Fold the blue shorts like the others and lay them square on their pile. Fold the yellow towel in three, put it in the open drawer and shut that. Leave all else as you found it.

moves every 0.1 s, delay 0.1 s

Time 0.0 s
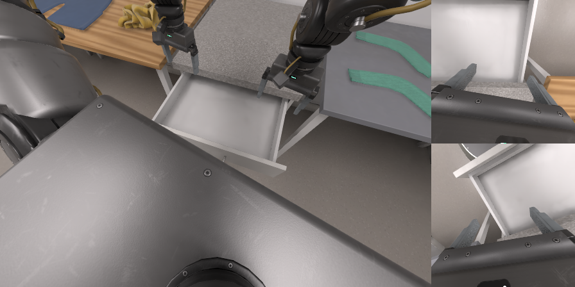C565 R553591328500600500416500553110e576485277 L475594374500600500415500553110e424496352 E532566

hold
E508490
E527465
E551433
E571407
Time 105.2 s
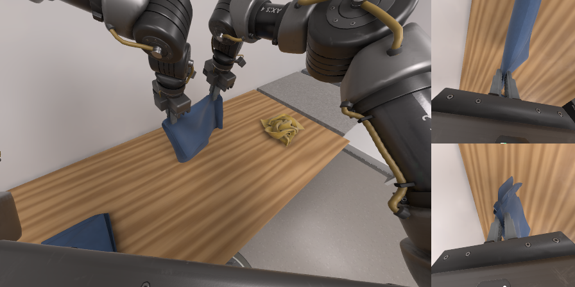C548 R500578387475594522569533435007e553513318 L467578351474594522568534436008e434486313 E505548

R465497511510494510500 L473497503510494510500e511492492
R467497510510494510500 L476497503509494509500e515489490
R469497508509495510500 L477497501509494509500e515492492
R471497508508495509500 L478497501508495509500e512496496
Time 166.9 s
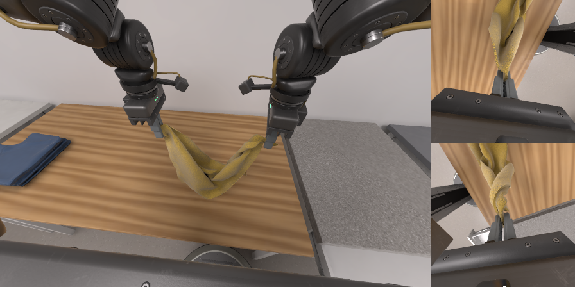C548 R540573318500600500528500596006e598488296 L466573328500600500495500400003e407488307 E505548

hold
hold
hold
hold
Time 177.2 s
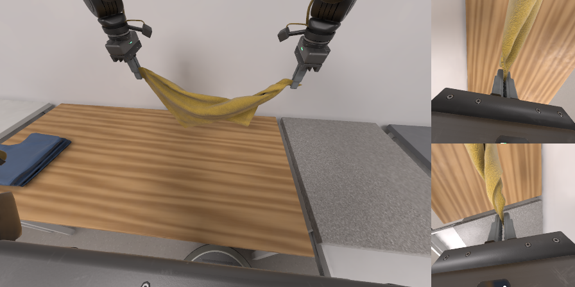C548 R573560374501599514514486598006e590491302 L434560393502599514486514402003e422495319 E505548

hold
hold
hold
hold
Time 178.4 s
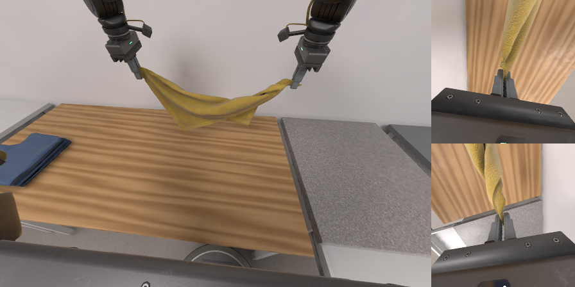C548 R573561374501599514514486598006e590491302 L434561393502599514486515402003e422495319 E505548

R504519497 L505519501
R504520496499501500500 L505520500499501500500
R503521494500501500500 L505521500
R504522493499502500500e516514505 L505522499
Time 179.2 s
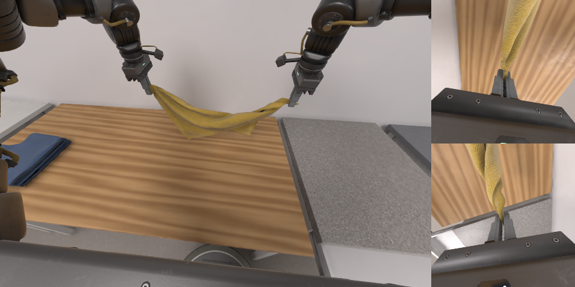C548 R576577370502599512517488598006e600499305 L438577393502599511485511402003e419504324 E505548

R505527486 L507527496499501500500
R505527485498501500500 L508527495498502500500
R505527483497502500500 L508528494498502500500
R505527478496502501500 L508528490497503500500
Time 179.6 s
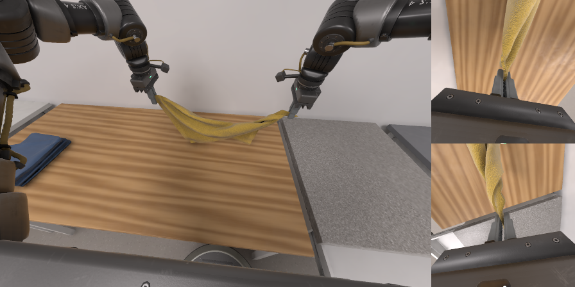C548 R578588365502600510519490598006e607504305 L441588392502600509484509402003e418509327 E505548

R504527473496502501500 L507527484497503500500e490515505
R503526468495502501500 L506526477497503501500e484516503
R502525463494502500500 L504525472497503501500
R501524460494503501500 L503525468497504501500
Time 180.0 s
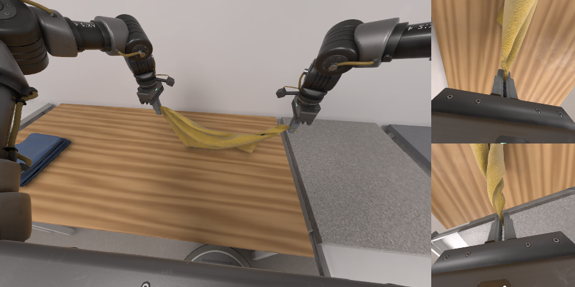C548 R579598355501600504522496597006e613508305 L444599386501600505481505402003e414514328 E505548

R501525457494502501500 L502525466497504500500
R501526457494502501500 L503525464497504500500
R501525458494502501500 L503525465497504500500
R500526460495502501500e512512497 L502525466498503500500
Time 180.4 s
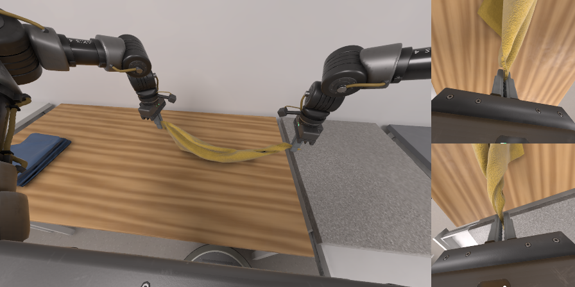C548 R579608340500600497525503597006e620514303 L445609374500600501476502403003e407519328 E505548

R501526462495502501500 L502526468499503500500
R501526464496502500500 L503525470
R501525465496502500500e515527500 L503525471500502500500
R501524467496501500500e514529501 L503524472
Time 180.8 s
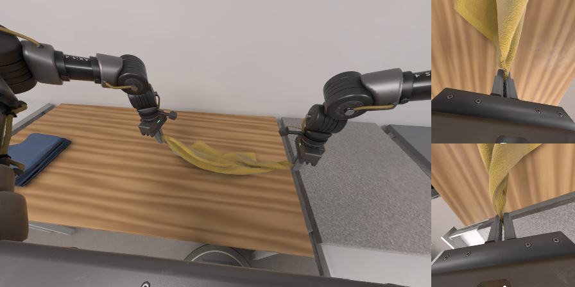C548 R579618325499600491528509596006e625519302 L446618361500600500473500404003e401523327 E505548

R501524469496501501500e512525500 L503523472499502500500
R501522471497501501500 L502521474
R500521473497501500500 L501521475
R500520475498501500500 L500519478500501499500
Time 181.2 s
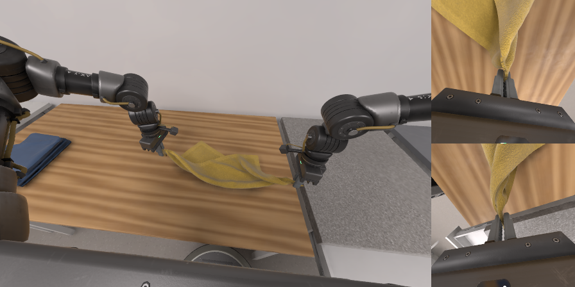C548 R579627313498599486529514595006e629528302 L446627351500600500471500404003e398528327 E505548

R500520478498501500500 L501518479
R501519480498501500500 L500516482500501500500
R500518482498500500500 L500515484
R500517484498500501500 L500513486
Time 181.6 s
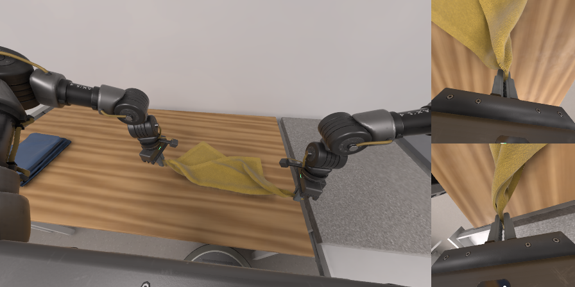C548 R580635304498599483530516594006e631534303 L447634343501600500470500405003e397533328 E505548

R499517486498500501500e505524500 L500512487e496516501
R500517487e505524500 L499511488e493517499
R500516488498500500500e502520501 L499511489e495514500
R500515489 L499510490
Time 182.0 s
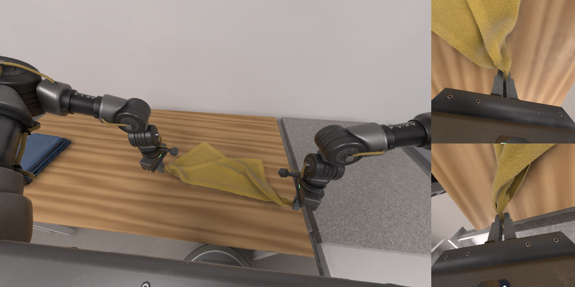C548 R579642299497598481530519594006e632543303 L446639338500600500470500405003e395538328 E505548

R499513491 L499509490
R500509494499500500500 L500505494
R500504497
hold
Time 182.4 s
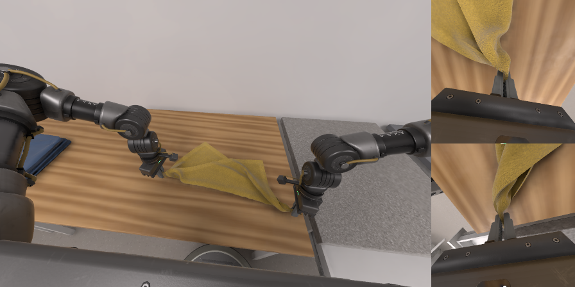C548 R579647295498598480530520593006e632547304 L446643334500600500470500405003e395541328 E505548

hold
L500500500
R500499500500500500530
hold
hold
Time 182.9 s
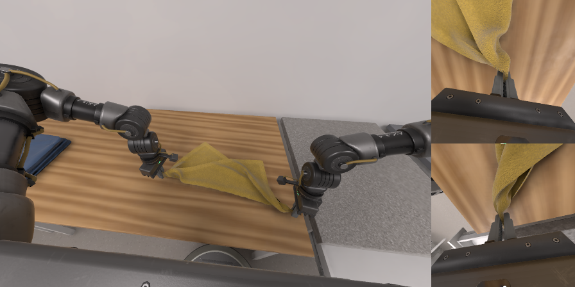C548 R579647295498598479530520593009e632548304 L446643334500600500470500405003e395541328 E505548

hold
hold
hold
hold
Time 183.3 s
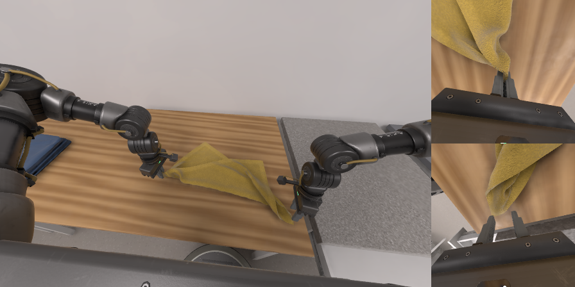C548 R579647295498598479530521593036e632548304 L446643334500600500470500405003e395541328 E505548

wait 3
R501492500500500500503
R502484500500500500505
R503478500
R503478500500500500503
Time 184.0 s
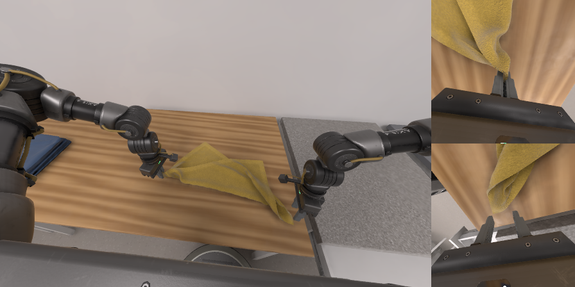C548 R580643295498598479530520593041e633545303 L446643334500600500470500405003e395541328 E505548

R502480502
R502483502
R501486504
R500487505500501500500
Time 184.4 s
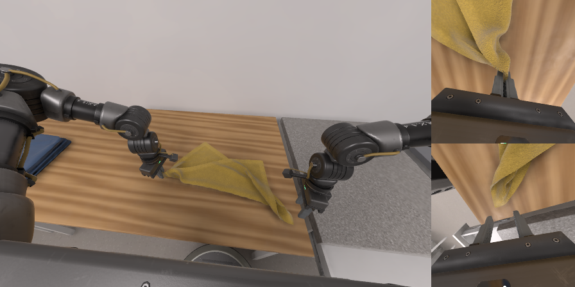C548 R581636295498598479530520593044e635540301 L446643334500600500470500405003e395541328 E505548

R499488508501503500500
R498488511501505499500
R496489515501507499500
R494489518501508499500
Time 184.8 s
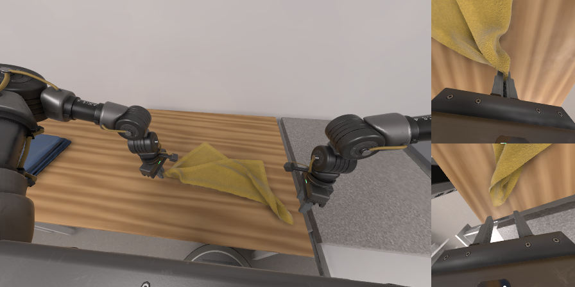C548 R580631299497598480534519592044e635536300 L446643334500600500470500405003e395541328 E505548

R492489521502511499500e491488504
R491489525503513498500
R489490528503516498500
R486491531503517498500
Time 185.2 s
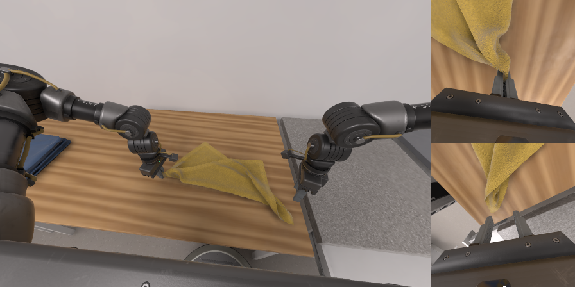C548 R577627307496599483548516586044e632531301 L446643334500600500470500405003e395541328 E505548

R485492534503519498500
R484494536503520497500
R483495538504521497500
R482496537504521497500
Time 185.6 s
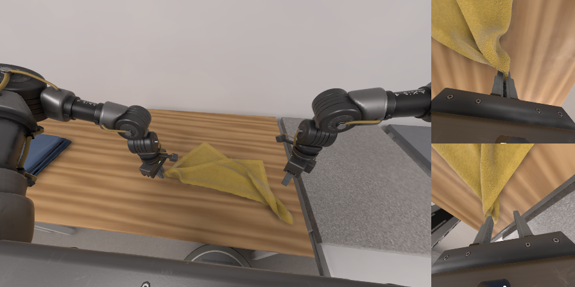C548 R572624321496599488569511572044e626529306 L446643334500600500470500405003e395541328 E505548

R482496536504521498500
R482497535504520498500e476497514
R484498533504519498500
R485499531504518497500
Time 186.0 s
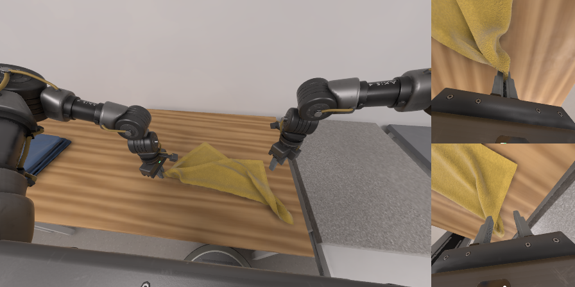C548 R565623335497600494586506551044e617529311 L446643334500600500470500405003e395541328 E505548

R485499529503516498500
R486499527503515498500
R487500525503514498500
R489500522503513498500
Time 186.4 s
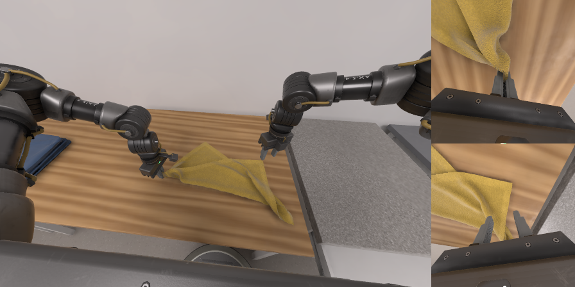C548 R560623346499600498595501531044e608529316 L446643334500600500470500405003e395541328 E505548

R492500514502508499500
hold
hold
hold
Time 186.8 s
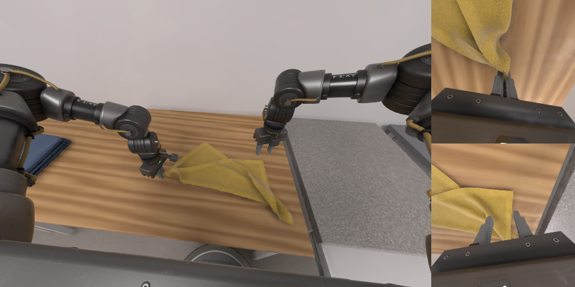C548 R557623351501600500598499522044e603530319 L446643334500600500470500405003e395541328 E505548

hold
hold
L500500500
R500500501 L501500500 B500500502
R498500501 L502500501500501500500 B500500505
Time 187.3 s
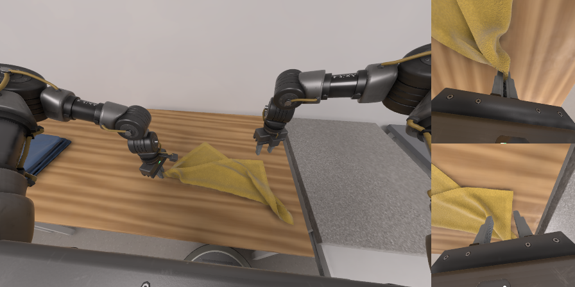C548 R557623351500600500598500522044e603530319 L446643334500600500470500405003e395541328 E505548

R496500502 L503500501 B500500508
R494499502500499500500 L504500502 B500500510
R494499502 L505500502500502500500 B500500513
R494500502500498500500 L507500503 B500500515
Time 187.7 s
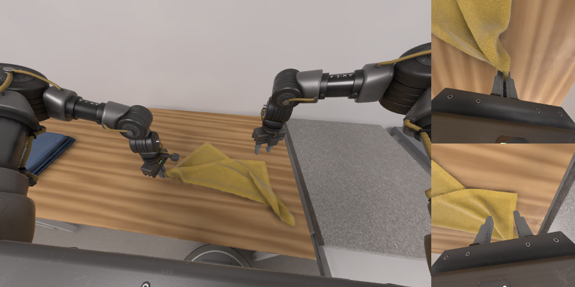C548 R555623351500600500597500523044e602530319 L448643335500600500469500405003e396541329 E505548

R495500502 L509500504500503500500 B500500516
R495500501 L511500506500503500500 B500500518
R496500501500499500500 L513500506500504500500 B500500520
R496500502 L514500506500504500500 B500500521
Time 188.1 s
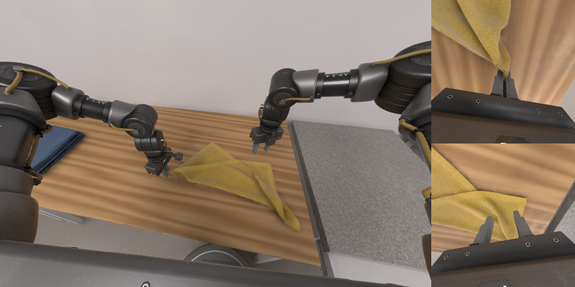C548 R553623352500600500597500524044e601530319 L451643337500600500466500406003e400542331 E505548

R496500502 L516500507500504500500 B500500522
R496500501 L517499507500504500500 B500500523
R497500500500499500500 L519499507500505500500 B500500524
R498499501 L520499507500505500500 B500500525
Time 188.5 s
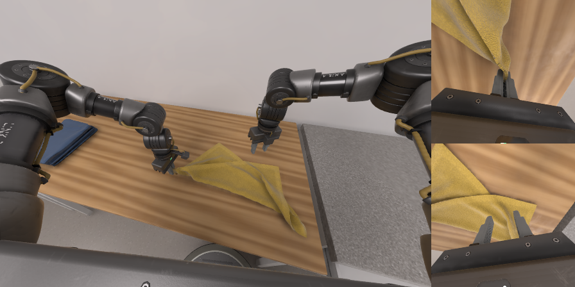C548 R552623353500600500597500525044e599530319 L457643339500600500461500408003e406542334 E505548

L520500507500505500500 B500500524
L521500507500505500500 B500500524
L521500507500506500500 B500500524
L522500506500506500500 B500500523
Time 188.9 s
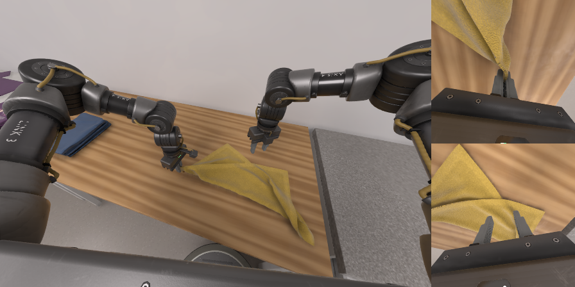C548 R552623353500600500597500526044e599530320 L465643342500600500455500411003e414542337 E505548

R501500499 L521500506500505499500e522498505 B500500522
R502500499 L521500505500505499500 B500500521
R503500498 L520499505500505500500 B500500520
R503500498500501500500 L519500504500505500500 B500500517
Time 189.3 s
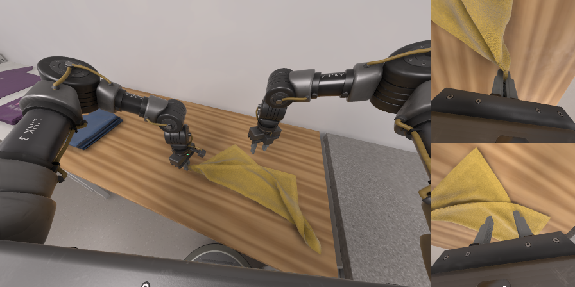C548 R552623353500600500597500526044e599530320 L473643344501600500449500414003e421542338 E505548

R504500498 L518500504500504500500 B500500515
R505500499 L517500504500504500500 B500500513
R505500499500501500500 L515499503500504500500 B500500512
R505500498 L512499502500503500500 B500500509
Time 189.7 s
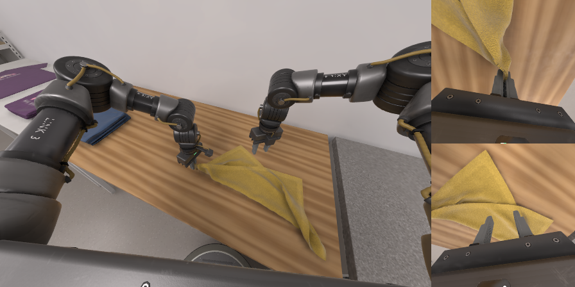C548 R554623352500600500597500525044e600530320 L480643346500600500444500417003e428542339 E505548

R505500498500502500500 L510500501500503500500 B500500507
R505499497 L509500501
R506499497 L508500501500502500500
R506500497500501500500 L507500501
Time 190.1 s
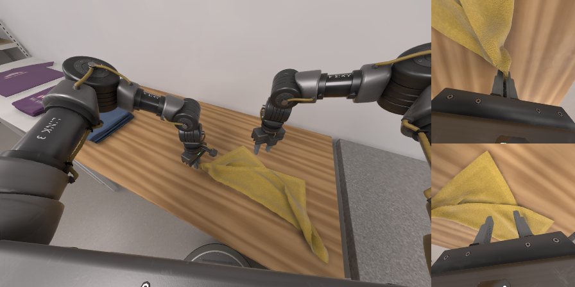C548 R555623351501600500597499523044e601530319 L484643346500600500442500419003e432542340 E505548

R505500498
R503500499500501500500 L502499501500501500500
hold
hold
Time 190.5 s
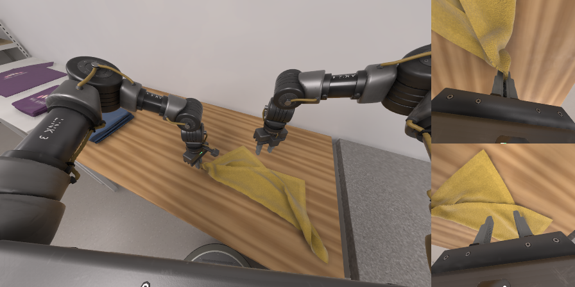C548 R557623351500600500598500522044e603530319 L486643347500600500441500419003e433542340 E505548

L500500499
hold
hold
L500500500
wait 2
R499500505501503500500
R498500513503508500500
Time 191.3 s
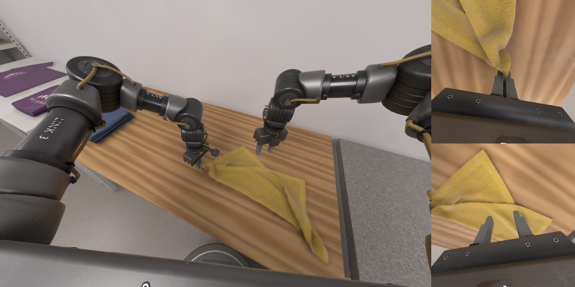C548 R557623351500600500598500521044e603530319 L486643346500600500441500420003e434542340 E505548

R496501521505512500500
R495502525506514500500
R495503529507516500500
R494505532508518500500
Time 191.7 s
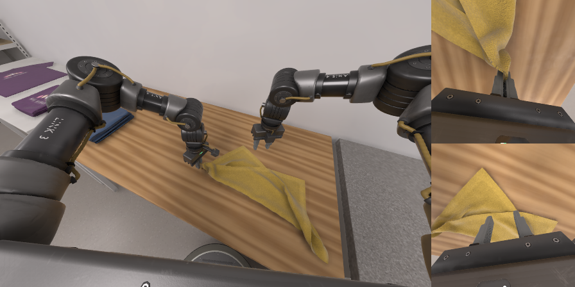C548 R556623359501600506600499506044e601532320 L486643346500600500441500420003e434542340 E505548

R493508533508519500500
R491511533508518500500
R490513531507516500500
R489515527506513500500
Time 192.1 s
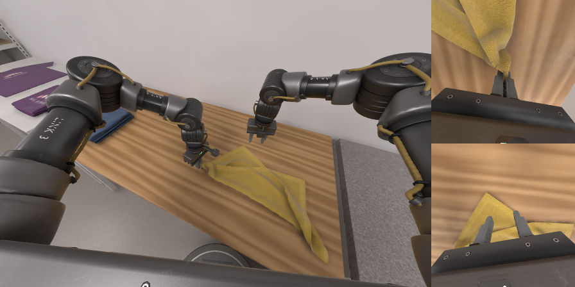C548 R553627371504599515598499482044e594536323 L486643346500600500441500420003e434542340 E505548

R489517522504509500500
R489518516
R489520511501502500500
R490521507
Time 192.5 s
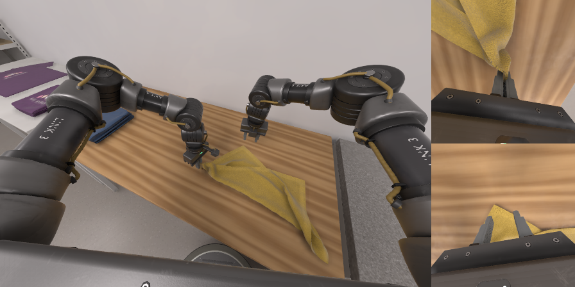C548 R549633379506598519596500471044e586542326 L486643346500600500441500420003e434542340 E505548

R493522505501500500500
R495521504
R497516503
hold
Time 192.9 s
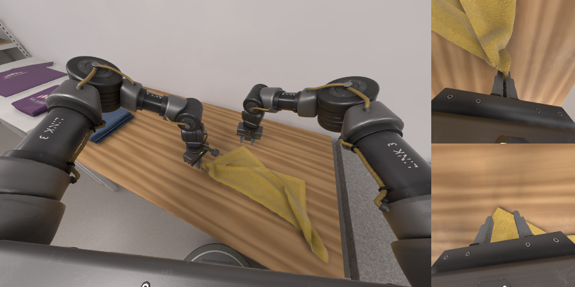C548 R546642381506598520596500471044e581548327 L486643346500600500441500420003e434542340 E505548

R499502500
hold
hold
R498503498
R496507496
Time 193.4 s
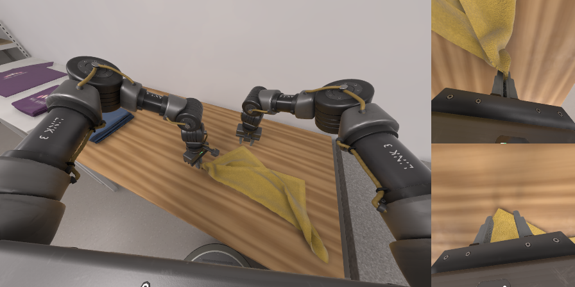C548 R546643382506598520596500471044e580550327 L486643347500600500441500420003e434542340 E505548

R493511493
R493512492
R493512493
R495510494
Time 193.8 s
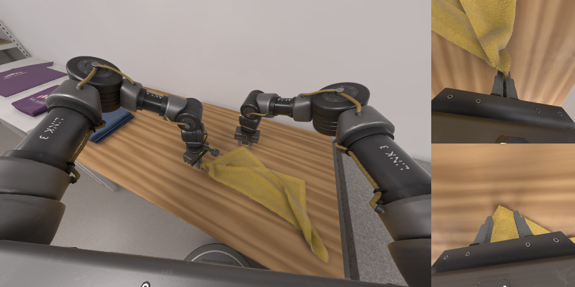C548 R544646380506598520596500471044e579552327 L486643346500600500441500420003e434542340 E505548

R497506497
hold
hold
hold
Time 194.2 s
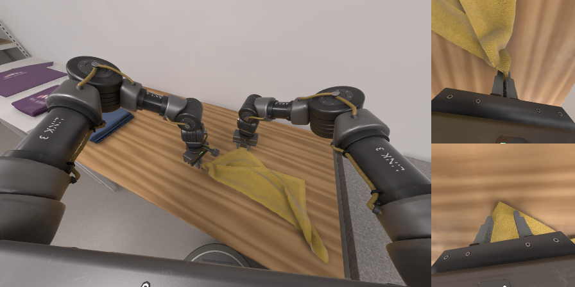C548 R542649378506598520596500471044e578554327 L486643346500600500441500420003e434542340 E505548

R500501500
R500503500
R499505500
R499506500
R500507500
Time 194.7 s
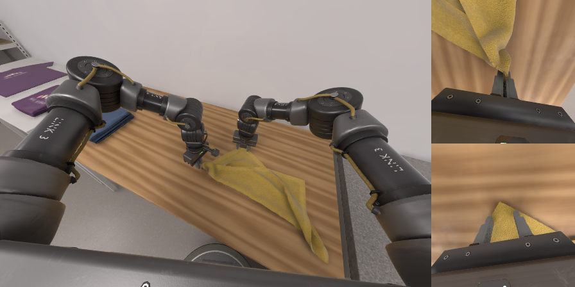C548 R542650378506598520596500471044e578555327 L486643346500600500441500420003e434542340 E505548

R500507499
R500506499
R500500500
hold
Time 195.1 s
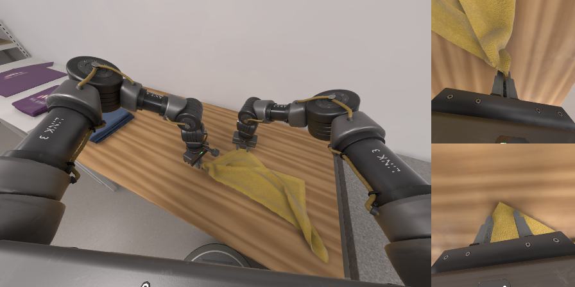C548 R542652379506598520596500471044e578556328 L486643347500600500441500420003e434542340 E505548

hold
hold
hold
hold
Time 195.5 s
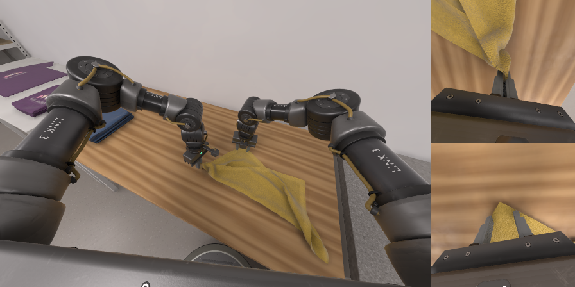C548 R542651378506598520596500471044e578556327 L486643347500600500441500420003e434542340 E505548

R500501499
hold
R500502499500500500492
hold
R500503500
hold
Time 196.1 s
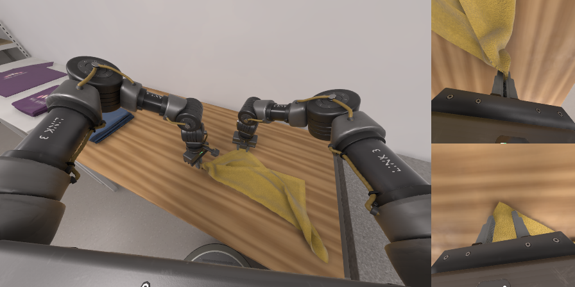C548 R542652378506598520596500471036e578556328 L486643347500600500441500420003e434542340 E505548

R500503500500500500493
hold
hold
hold
R500502500500500500492
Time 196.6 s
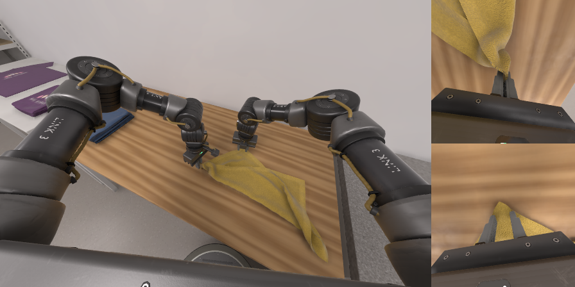C548 R542652378506598520596500471029e578556328 L486643347500600500441500420003e434542340 E505548

R500503500
hold
hold
R500503500499500500492
hold
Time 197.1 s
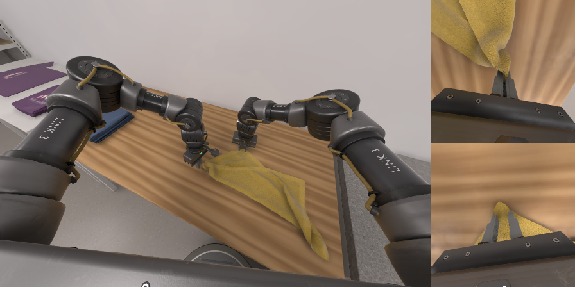C548 R542652379506598520596500471021e578556328 L486643347500600500441500420003e434542340 E505548

hold
hold
R500503500500500500493
R500503500500500500493
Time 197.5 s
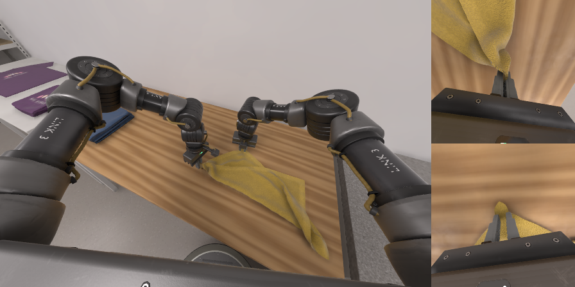C548 R542652378506598520596500471014e577556328 L486643347500600500441500420003e434542340 E505548

hold
R500503500500500500495
hold
hold
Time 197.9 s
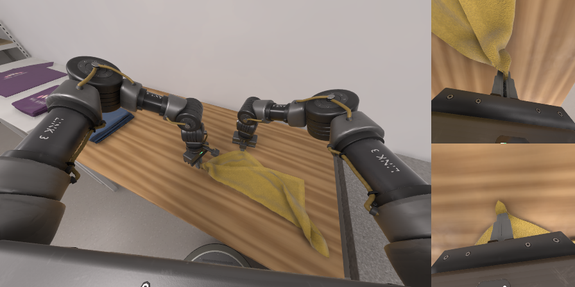C548 R542652378507598520596500471000e577556328 L486643347500600500441500420003e434542340 E505548

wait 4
R500500500
R500497500
R500493500
R500490500
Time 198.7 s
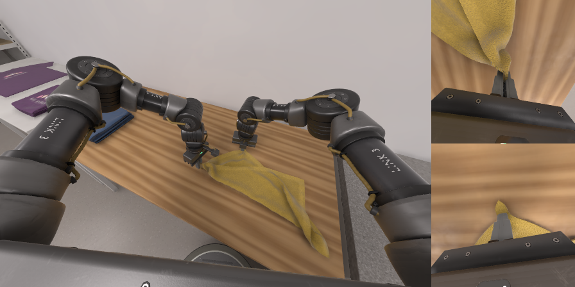C548 R542651378507598520596499471000e577556327 L486643346500600500441500420003e434542340 E505548

R500487500
R501487500
R501489500501500501500
R500494500
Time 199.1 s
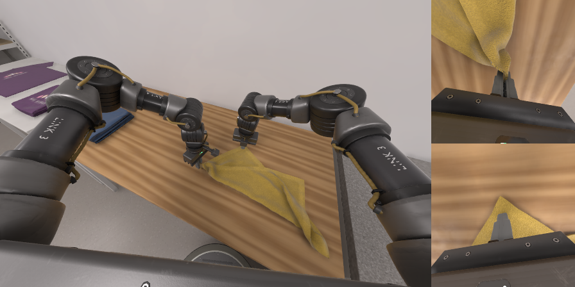C548 R542646378506598520596500471000e578553327 L486643347500600500441500420003e434542340 E505548

R500498500
hold
R500500500499500500518
R500501499497500501500
R501502499494500502540
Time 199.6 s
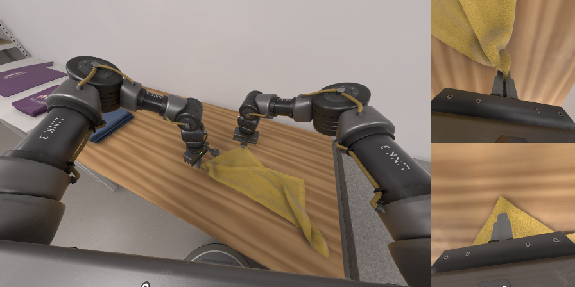C548 R542645378505598520596501471000e579552327 L486643346500600500441500420003e434542340 E505548

R501503499491500502540
R502503500490500502540
R501503499490500502540
R501501499493500502540
